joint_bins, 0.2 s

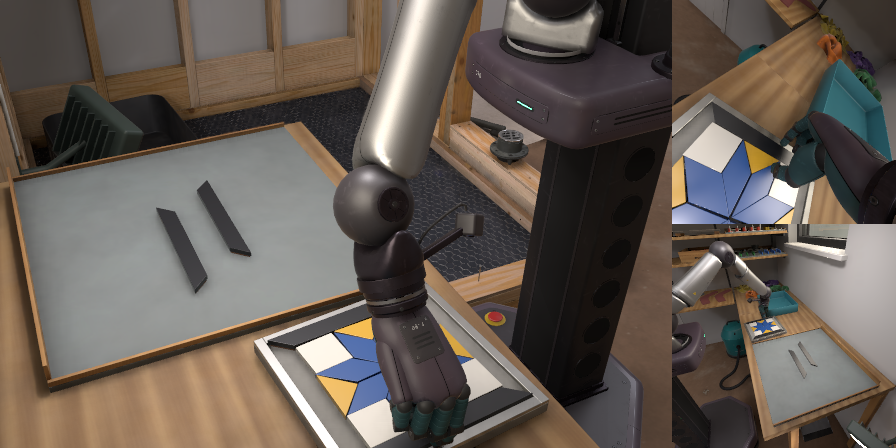R joints -31 61 7 73 35 36 -88, 494 414 43, 1 -12 -99, -8 99 -12, 16, tips 15 25 125, 15 69 125, 6 43 74, -10 40 66, -22 39 60. Torso joints 691. Base. Camera 794 858 650, -34 -75 -57, -91 41 0

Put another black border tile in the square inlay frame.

129 128 128 129 128 127 127 44 128 128 128 128 128 128 128 128 128 128 128 128 128 128 128 128 128 128 128
